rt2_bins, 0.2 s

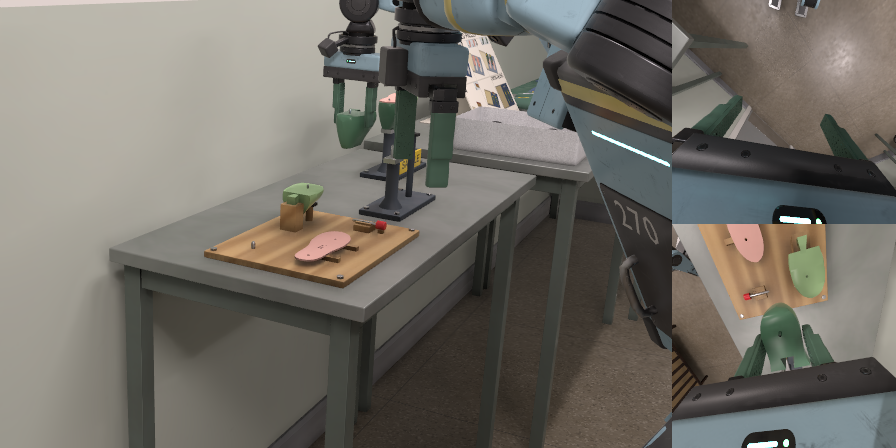R 338 -665 194, 0 0 -100, 79 -61 0, 50. L 430 46 282, 0 0 -100, 0 100 0, 110. Base. Camera 693 882 478, -20 -93 -29, -98 20 5

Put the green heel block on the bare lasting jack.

0 98 105 130 128 128 128 162 128 128 128 128 128 128 0 128 128 128
